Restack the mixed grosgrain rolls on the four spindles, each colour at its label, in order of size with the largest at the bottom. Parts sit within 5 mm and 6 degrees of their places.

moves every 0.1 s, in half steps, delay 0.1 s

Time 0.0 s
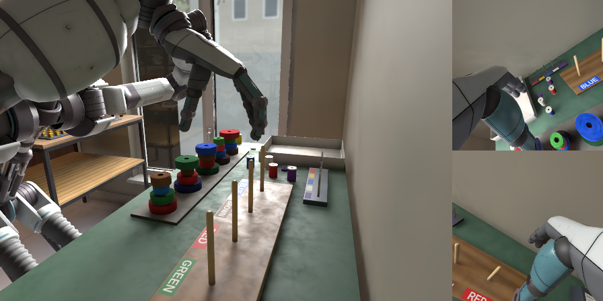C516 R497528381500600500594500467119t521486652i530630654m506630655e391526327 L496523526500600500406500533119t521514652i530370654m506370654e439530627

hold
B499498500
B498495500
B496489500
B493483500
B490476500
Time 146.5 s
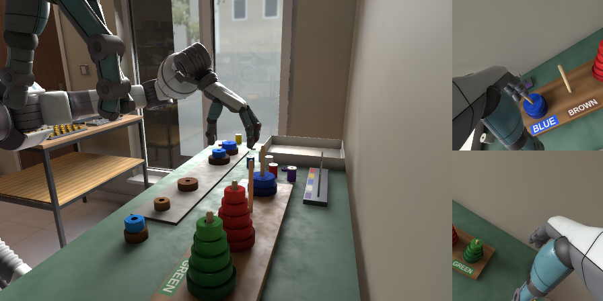C516 R456508328500600500594500466119t521486652i530630654m506630655e351518286 L504557462500600500403500524097t521501653i530383655m506383655e423534568

L497526619500490500500e432512569
L497526617500490500500e428510568
L499522617500492502500e431504559
L499524619500490502500e429504557
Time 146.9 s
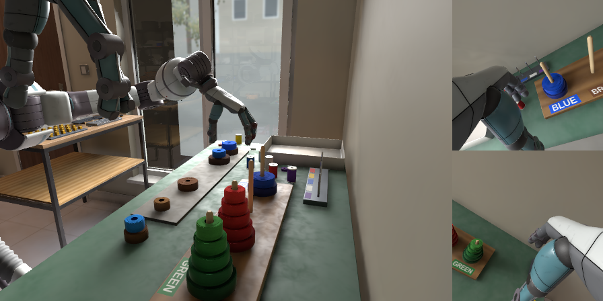C516 R456508328500600500594500466119t521486652i530630654m506630655e351518286 L504562486501600500402501518097t521501653i530383655m506383655e409536582

L499524619502490500500
L499524619502490500500
L499524619500492500500
L499524619500492500500
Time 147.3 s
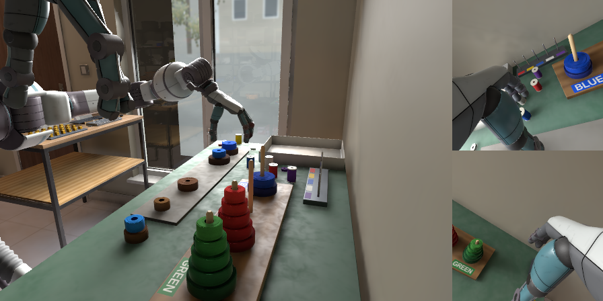C516 R456508328500600500594500466119t521486652i530630654m506630655e351518286 L503566510500600500401500512097t521501653i530383655m506383655e394537592

L497526617500490500500
L499524617500490500500
L499524619500490500500
L499524619500490500500
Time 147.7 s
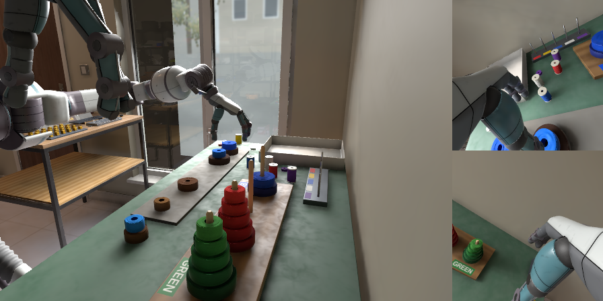C516 R456508328500600500594500466119t521486652i530630654m506630655e351518286 L503572537500600500400500505097t521501653i530383655m506383655e382537599

L499524615500490500500
L498518595
L499514569502496500500
L499508536
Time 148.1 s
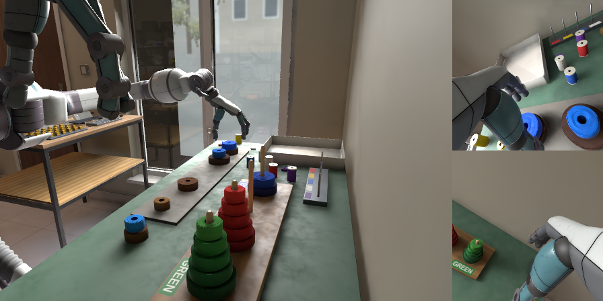C516 R456508328500600500594500466119t521486652i530630654m506630655e351518286 L503575555500600499400500500097t521501653i530383655m506383655e373535603

hold
hold
hold
hold
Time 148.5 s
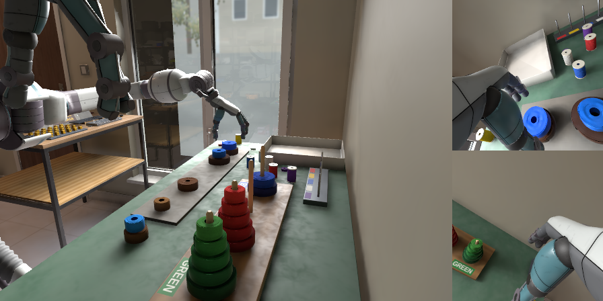C516 R456508328500600500594500466119t521486652i530630654m506630655e351518286 L503576558500600500400500499097t521501653i530383655m506383655e372535603

L499516496t500497500i500502500m500503500
L499534492t500493500i500505500m500507500
L499544492t500490500i500509500m500510500
L499538494t500489500i500510500m500511500
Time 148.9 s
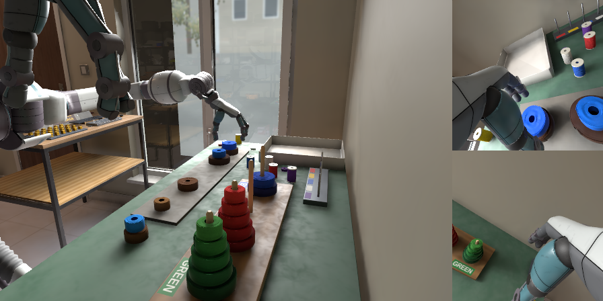C516 R456508328500600500594500466119t521486652i530630654m506630655e351518286 L503580557500600501400500499089t521497653i530387655m506388655e372535603

L498526498t500489500i500510500m500511500
L498516500t500490500i500510500m500511500
Lt500490500i500511500m500505500
L500502500t500503500i500504500m500500499
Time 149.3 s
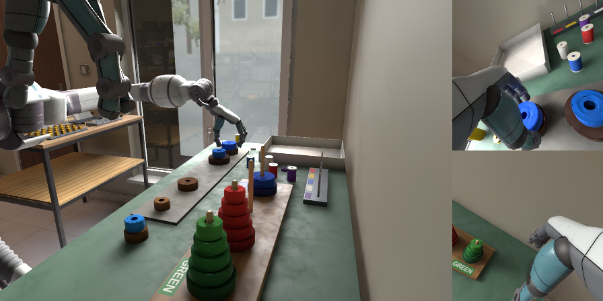C516 R456508328500600500594500466119t521486652i530630654m506630655e351518286 L503585556500600501400500499064t521485653i530400655m506401655e372535603

Lm500499500
L500500500t500495499i500504499m500504499
L502488498t501486499i500509499m500506500
L503474492t501481498i500512498m500507499
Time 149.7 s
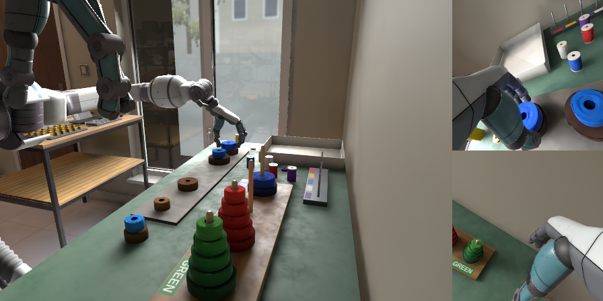C516 R456508328500600500594500466119t521486652i530630654m506630655e351518286 L503585556500600501400500499062t521485653i530404655m506402654e372535603

L508456467500502500500
L515444440500504500500t501481498i499512498m500508498
L521444411500506500500
L525454396500508500500
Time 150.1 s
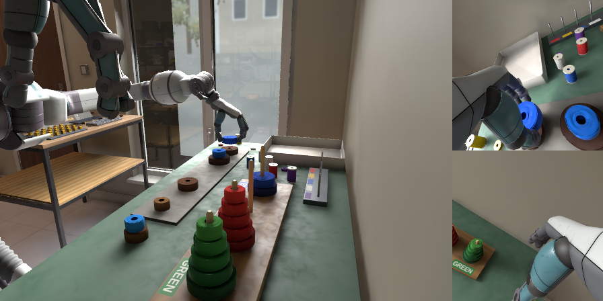C516 R456508328500600500594500466119t521486652i530630654m506630655e351518286 L505575546500600500400500501060t522484653i530405654m505402654e379536600

L526464388500510500500e574502466
Re496496501 L528464386500510500500e576498462
L526464386500508500500e579496458
L526464386500508500500e579498454
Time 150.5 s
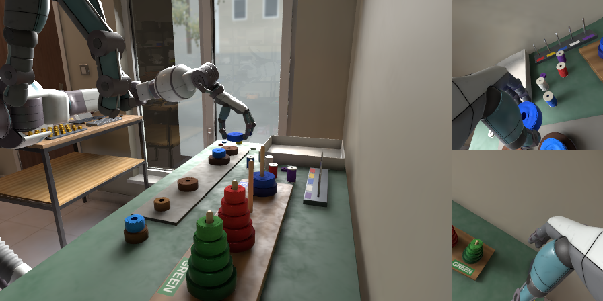C516 R456508328500600500594500466119t521486652i530630654m506630655e351517286 L510568523500600500400500508060t522484653i530405654m505402654e394537593

L528462388500508500500
L528462388500510500500
L526464388500510500500
L526464388500508500500
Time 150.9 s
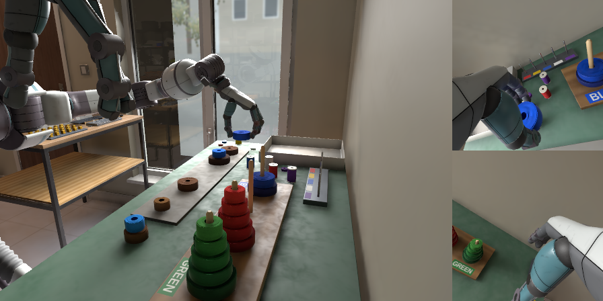C516 R456508328500600500594500466119t521486652i530630654m506630655e351518286 L515560501500600500401500514060t522484653i530405654m505402654e409536581

L526464386500508498500e570486435
L526464386500508498500e568482431
L526464386500510498500e569482425
L526468388500510500500e567486421
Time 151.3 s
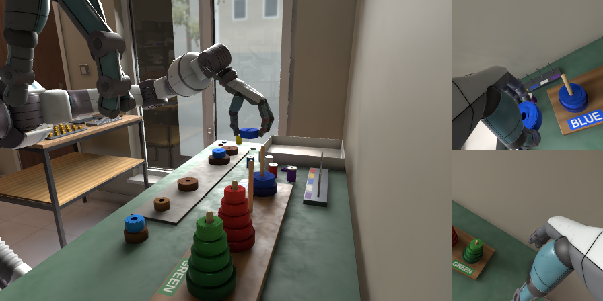C516 R456508328500600500594500466119t521486652i530630654m506630655e351517286 L520553478500600500402500520060t522484653i530405654m505402654e423533567

L528476386500510500500e564488417
L528480388500508498500e556482418
L520498407500506498500
L515502431500504498500t500481498
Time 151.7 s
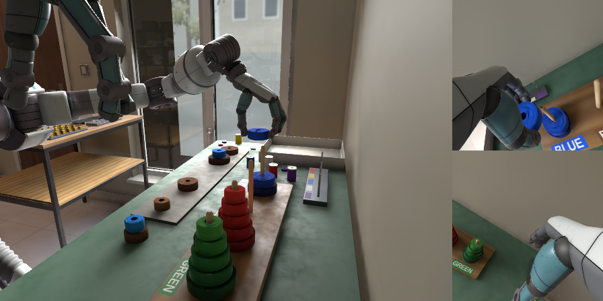C516 R456508328500600500594500466119t521486652i530630654m506630655e351517286 L525549456500600500403500525060t522484653i530405654m505402654e435530551

L508510467
L505504489
hold
hold
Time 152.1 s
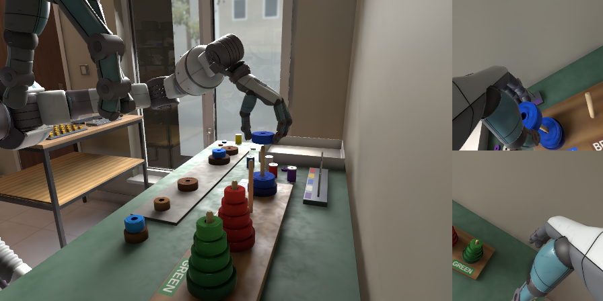C516 R456508328500600500594500466119t521486652i530630654m506630655e351518286 L527550452500600501403500526060t521484653i530405654m505402654e437530547

L498498500
hold
hold
L500500500
hold
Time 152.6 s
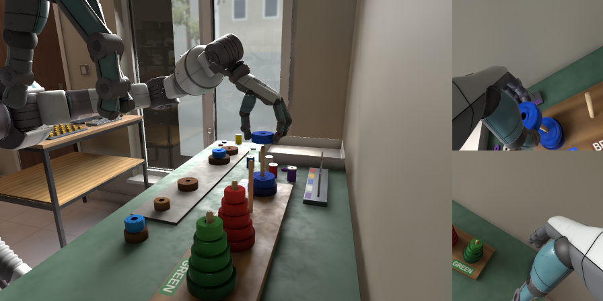C516 R456508328500600500594500466119t521486652i530630654m506630655e351518286 L526550452500600500403500526060t521484653i530405654m505402654e437530548

hold
L500506498
L498514496
L498524496
L500530498
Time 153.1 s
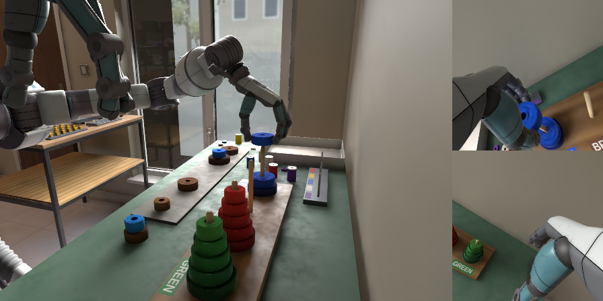C516 R456508328500600500594500466119t521486652i530630654m506630655e351518286 L526552451501600500403500526060t521484653i530405654m505402654e437532548

L500542500
L500554502
L500574502e494526513
L500586500e492528515
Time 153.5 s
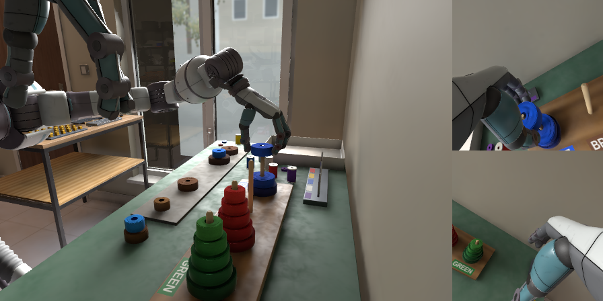C516 R456508328500600500594500466119t521486652i530630654m506630655e351518286 L526563451500600501403500526060t521484653i530405654m505402654e436536549

L500574500498502500500
L500554500
L500532500
L500520498
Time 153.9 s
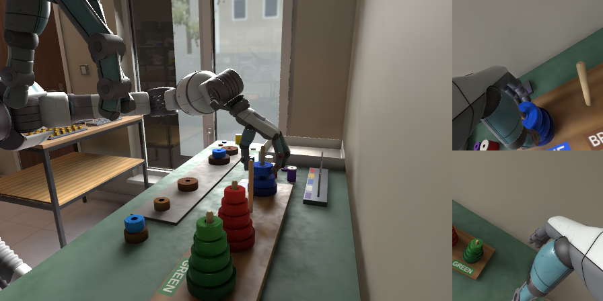C516 R456508328500600500594500466119t521486652i530630654m506630655e351518286 L526575451500600500404500527060t521484653i530405654m505402654e435541551

L500508500
L500502500
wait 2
Lt500491499i500506499m501504499
L500498500t500501500i500501500m500501500
Li500499500m500499500
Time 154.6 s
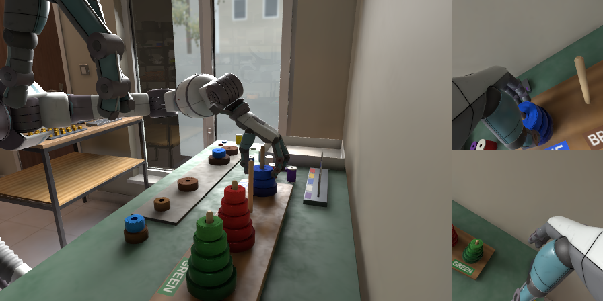C516 R456508328500600500594500466119t521486652i530630654m506630655e351518286 L526576451500600500404500527061t521485653i530405654m506402654e435541551

hold
L500498500t500499500i500499500m500498500
L500494500t500501500i500498500
L498476502t500504500i500494500m500495500
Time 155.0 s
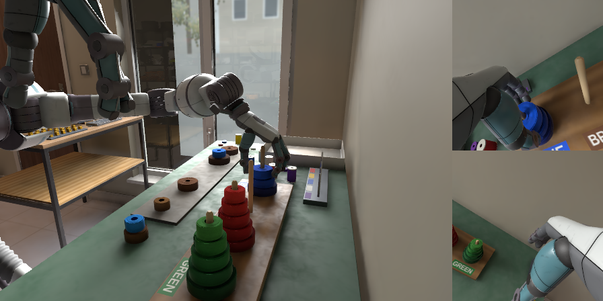C516 R456508328500600500594500466119t521486652i530630654m506630655e351518286 L526576451500600500404500527064t521486653i530403654m505400654e435541551

L497454506500498500500t501508500i500489500m500492500
L492422517t501509500i500488500m500490500e498466502
L486404530t501506500i500491500m500492500e492458513
L480404545500496500500
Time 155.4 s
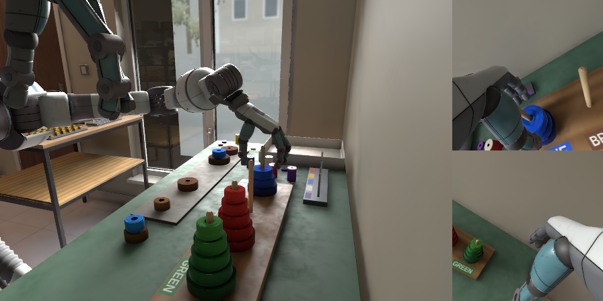C516 R456508328500600500594500466119t521486652i530630654m506630655e351517286 L525565453500600500403500526083t521494653i530391654m505391654e434535553

L473430560
L467468577500494502500
L460506594500492502500
L455534605500492502500e430512585
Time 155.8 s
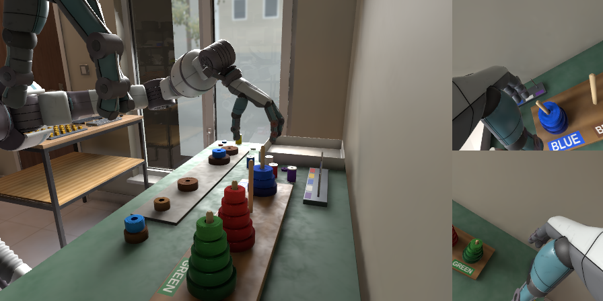C516 R456508327500600500594500466119t521486652i530630654m506630655e351518286 L519553466500600500403500523087t522496653i530389654m505388654e427534563

L453538607500492500500
L453538605500492500500
L453540603500492502500
L455538603500492502500
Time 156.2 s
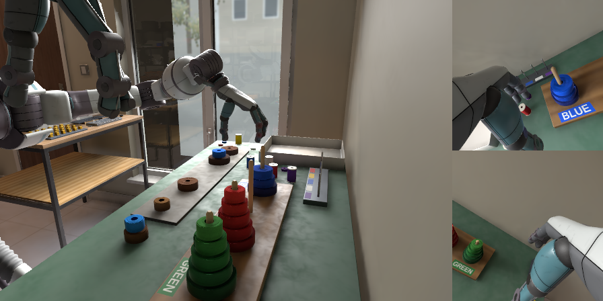C516 R456508328500600500594500466119t521486652i530630654m506630655e351518286 L510561487501600500401501517087t522496653i530389654m505388654e411536580

L455538603500492502500
L455538603500492502500
L455538603500492502500
L453538603500492502500
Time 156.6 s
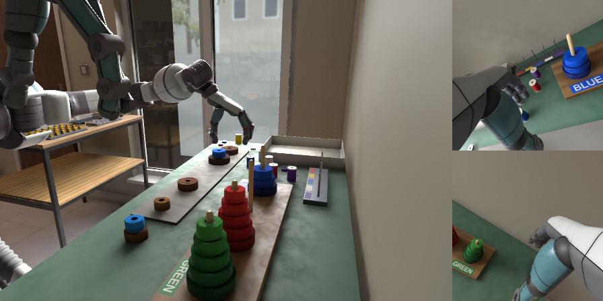C516 R456508328500600500594500466119t521486652i530630654m506630655e351518286 L502568508500600500401500512087t522496653i530389654m505388654e393537593

L454536601500492500500
L464530583500494500500
L473522560500496502500
L486512530500498502500t500499500
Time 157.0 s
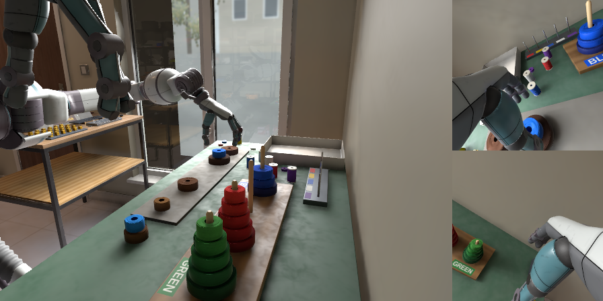C516 R456508328500600500594500466119t521486652i530630654m506630655e351518286 L493575527500600500400500507087t522496653i530389654m505388654e377536601

hold
L502502500
hold
hold
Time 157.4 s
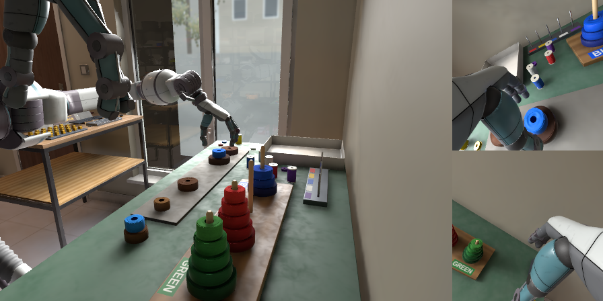C516 R456508328500600500594500466119t521486652i530630654m506630655e351518286 L492576529500600500400500506086t522495653i530389654m505388654e376535601

hold
L499516496t500498500i500502500m501502500
L499534492t500495500i500506500m501505500
L499544492t500491500i500509500m500509500
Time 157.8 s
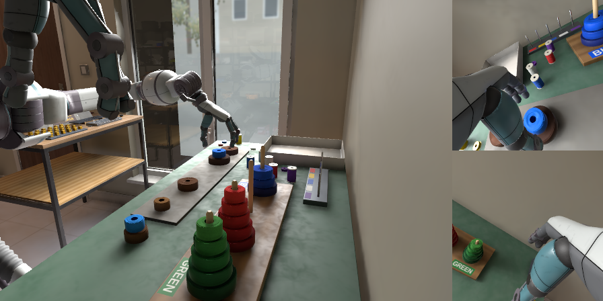C516 R456508328500600500594500466119t521486652i530630654m506630655e351518286 L492579528500600500400500506082t522493653i530391654m506390654e376536601

L499540496t500489500i500511500m500510500
L500526498t500489500i500511500m500511500
L500514500t500490500i500511500m500511500
L500504500t500491500i500506500m500511500
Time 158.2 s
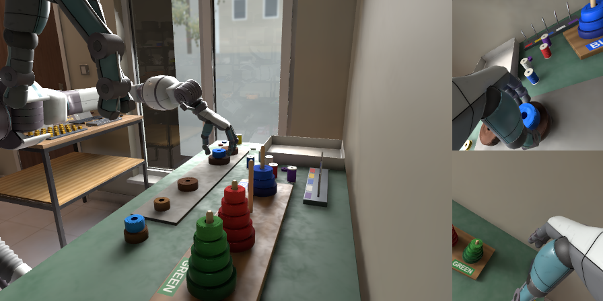C516 R456508328500600500594500466119t521486652i530630654m506630655e351518286 L492585527500600500400500506056t522481653i530405655m506404654e376536601

Lt499492500i500505500m500505500
Lt499500500i500501500m500500499
L500498500t500494499i500505499m500502499
L502488498t501487498i499509499m500505499
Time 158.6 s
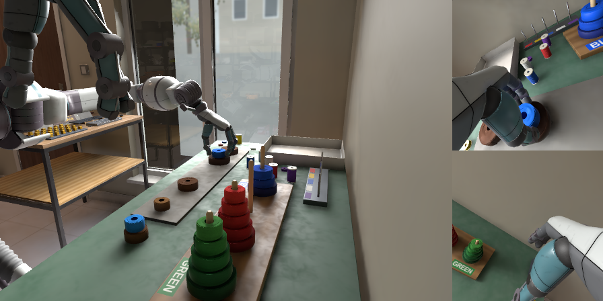C516 R456508328500600500594500466119t521486652i530630654m506630655e351518286 L492585527500600500400500506051t521478653i530408654m506406654e376536602

L505474491t502484497i499510498m500506499
L515452472500502500500t501483497i499512498m500509499
L525436446500504500500t501483497
L536436421500506500500
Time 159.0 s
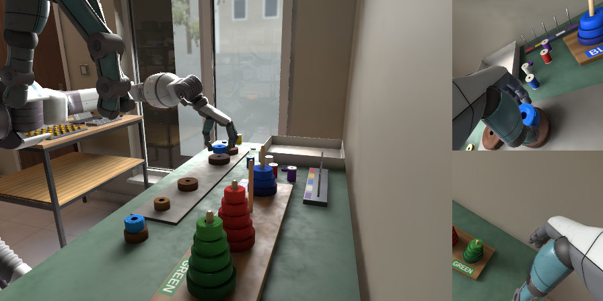C516 R456508328500600500594500466119t521486652i530630654m506630655e351518286 L495577522500600500400500507048t522477653i530410654m505408655e382536599

L544446404502508500500i500511498m501508498e595504454
L547452397502508500500e602498443
L549450395500508500500e597492439
L547452395500508500500
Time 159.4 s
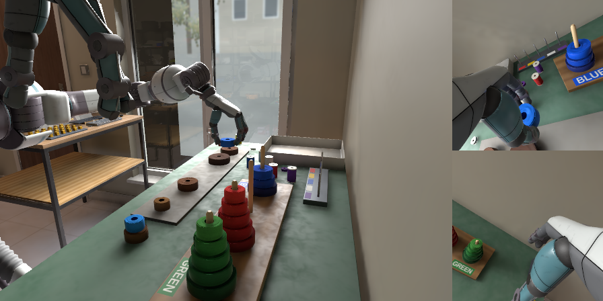C516 R456508328500600500594500466119t521486652i530630654m506630655e351518286 L503566503499600500401499513048t522477653i530410654m506408655e401537588

L547452395500508498500
L547454395500508498500
L549454395500508498500
L549454395500508500500e576480420
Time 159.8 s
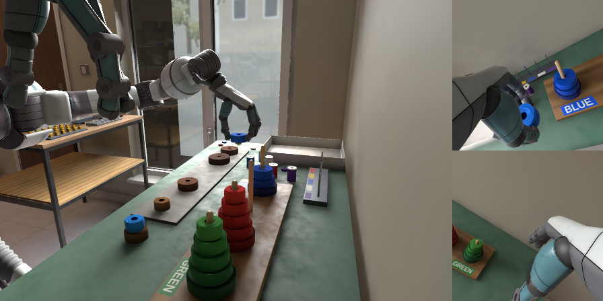C516 R456508328500600500594500466119t521486652i530630654m506630655e351518286 L513557482500600500402500518048t522477653i530410654m506408655e418535573

L547456395500508500500e574474414
L547462393500510498500
L545478395500510498500
L541490412
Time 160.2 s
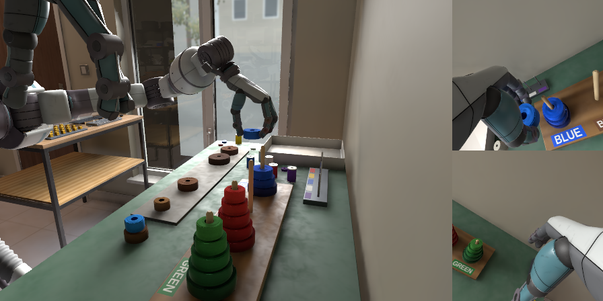C516 R456508328500600500594500466119t521486652i530630654m506630655e351517286 L522549460499600500403499525048t522477653i530410654m506408655e432531555

L530504436500504498500
L516508468
hold
L500498500
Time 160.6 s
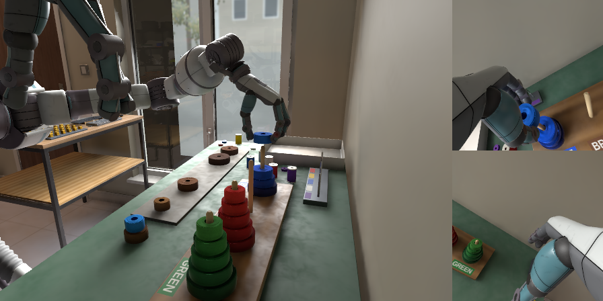C516 R456508328500600500594500466119t521486652i530630654m506630655e351517286 L526550451500600500404500526048t522477653i530410654m506408655e437531547

hold
hold
L500508500
L500516500
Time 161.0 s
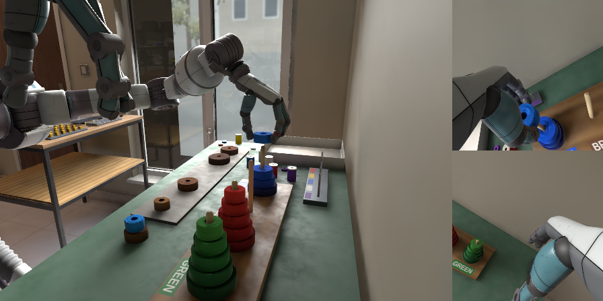C516 R456508328500600500594500466119t521486652i530630654m506630655e351517286 L526550451500600500404500526048t522477653i530410654m506408655e437531547

L500524500
L500528500e499504504
L500534500
L500538500
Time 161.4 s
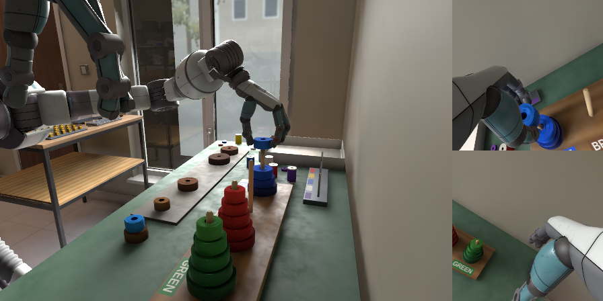C516 R456508328500600500594500466119t521486652i530630654m506630655e351518286 L526556451500600500404500526048t522477653i530410654m506408655e436533549

L500550500
L500558502
L500554502
L500538500
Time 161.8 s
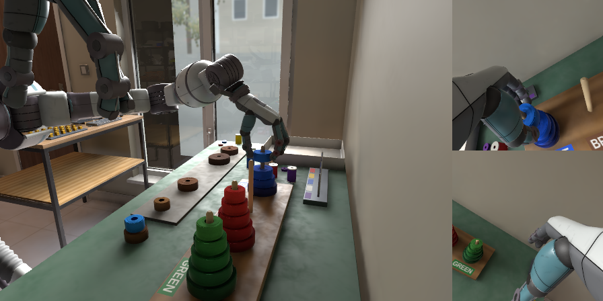C516 R456508328500600500594500466119t521486652i530630654m506630655e351518286 L526566451500600500404500526048t522477653i530410654m506408655e435538550

L500524500
L500516500
Le500496500
hold
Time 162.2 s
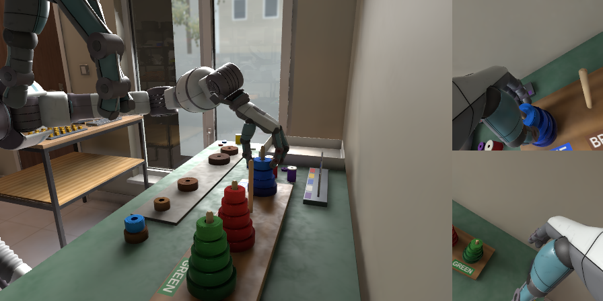C516 R456508328500600500594500466119t521486652i530630654m506630655e351518286 L526570451500600500404500526048t522477653i530410654m506408655e435539551

hold
hold
hold
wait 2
L500502502
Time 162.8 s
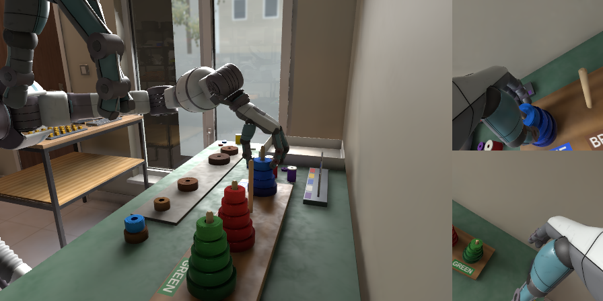C516 R456508328500600500594500466119t521486652i530630654m506630655e351518286 L526570451500600500404500526048t522477653i530411654m506408655e435538551

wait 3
Lt500491499i500505499m500504499
L500500500t500501500i500501500m500501500
Li500499500m500499500
hold
L500498500t500500499i500499500m500499500
L500494500t500501500i500499500m500499500
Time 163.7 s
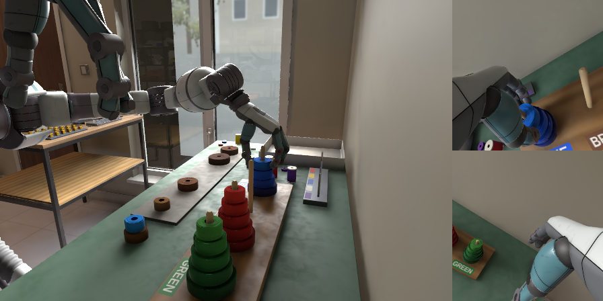C516 R456508328500600500594500466119t521486652i530630654m506630655e351518286 L526570452500600500404500526052t522480653i530409654m506406655e435539551

L498476502t500504500i500494500m500495500
L497454508t500508501i499488500m500490500
L491424523498498500500t500509500i499487500m500489500
L483412542494496501500t500510500i500489500m500490500e483468526
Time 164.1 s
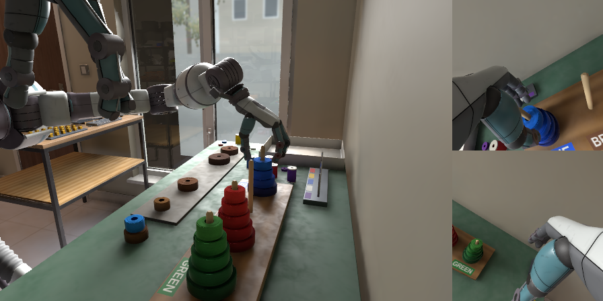C516 R456508328500600500594500466119t521486652i530630654m506630655e351518286 L526562453500600500403500526068t522486654i530398655m506397655e435536551

L472434564492496501500t500510500i500490500m500491500e466476551
L464472583490494503500t500511500i500490500m500490500
L460512596488494503500t500511500i500489500m500489500
L459534604488492503500t500512500i500489500m500489500
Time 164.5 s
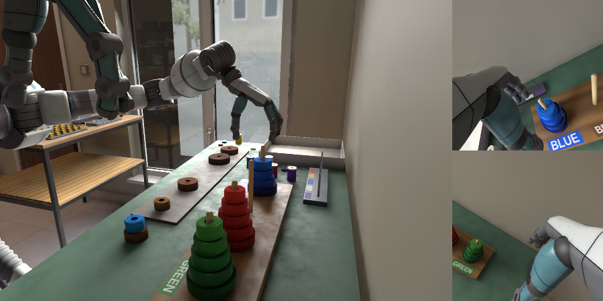C516 R456508328500600500594500466119t521486652i530630654m506630655e351518286 L519554468499600493403501522094t522499653i530385655m505385655e426534564

L457546604488492503500t500511499i500491500m500489499
L457546604488492503500m500492499
L457546604488494503500i500496500
L457544604488494503500t500502500i500497500
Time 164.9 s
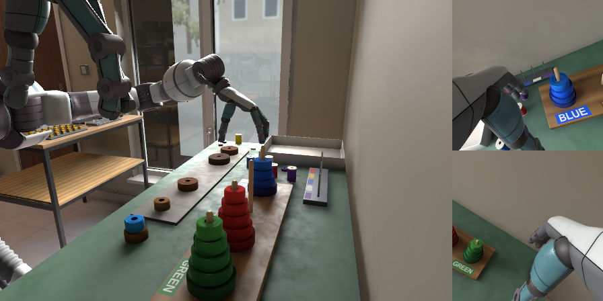C516 R456508328500600500594500466119t521486652i530630654m506630655e351518286 L510564491498599484401501517116t522510653i530374655m505374654e408538582

L457544604486492502500
L457546602486492502500
L455546605488492503500
L455544605488492503500
